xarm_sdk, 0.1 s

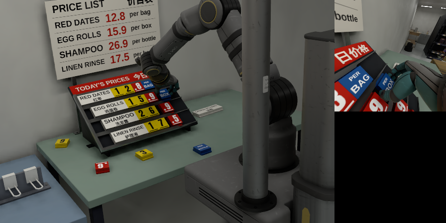R 596 -22 123, 56 0 -83, 0 -100 0, 35, tips 14 15 104, 18 62 105, 4 63 105. Base. Camera -640 706 574, 81 -48 -34, -53 -84 -7
arm.set_servo_cartesian([596.3, -22.0, 122.6, 179.9, -34.3, 0.0])
arm.set_gripper_position(368)
arm.move_thumb(14.0, 14.9, 104.0)
arm.move_index(18.0, 62.3, 104.9)
arm.move_middle(3.9, 62.6, 105.3)
base.move(0.0, 0.0, 0.0)

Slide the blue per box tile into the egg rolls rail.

arm.set_servo_cartesian([597.0, -14.3, 121.3, 180.0, -34.2, 0.0])
arm.set_gripper_position(214)
arm.move_thumb(15.0, 29.6, 101.0)
arm.move_index(17.6, 52.4, 103.0)
arm.move_middle(4.0, 56.6, 103.9)
